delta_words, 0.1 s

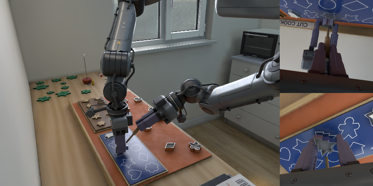R -81 452 614, 0 100 0, -23 0 97, 41. L -7 383 628, -84 50 -20, 23 0 -97, 11. Base. Camera 499, -1 39 92, 100 3 0

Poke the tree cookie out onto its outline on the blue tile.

R down 1 tipaway 0 close 10 L left 2 down 1 near 1 tipaway 0 close 11 B500500500
